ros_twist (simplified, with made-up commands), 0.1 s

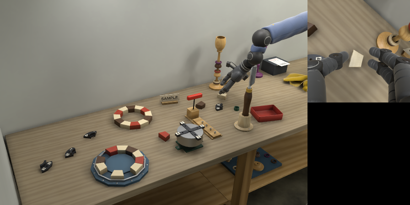R 647 -512 886, 55 -16 -82, -3 -99 17, 44, tips 0 -34 176, 15 32 178, -15 32 178. Base. Camera 359 1131 1717, 34 -80 -49, -92 -39 0

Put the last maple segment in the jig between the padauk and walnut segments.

twist: {linear: {x: 0.008, y: -0.001, z: -0.033}, angular: {x: 0.01, y: 0.00, z: 0.04}}
gripper: {position: 0.044}
thumb: {thumb_x: 0.000, thumb_y: 0.000, thumb_z: 0.000}
index: {index_x: 0.000, index_y: 0.000, index_z: 0.000}
middle: {middle_x: 0.000, middle_y: 0.000, middle_z: 0.000}
cmd_vel: {linear: {x: 0.000, y: 0.000}, angular: {z: 0.00}}
